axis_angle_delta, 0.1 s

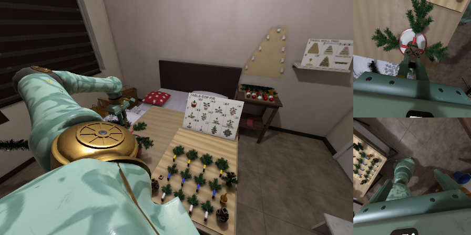R 337 -235 544, 0 0 -100, 0 -100 0, 110. L 123 735 279, 2 -1 -100, -80 -61 -1, 19. Base. Head 59 36. Camera 77 75 731, 42 69 -59, 85 -52 0

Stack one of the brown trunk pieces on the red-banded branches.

right position: 0.0 0.0 0.0
left position: 0.0 0.0 -0.5; gripper: 0.0
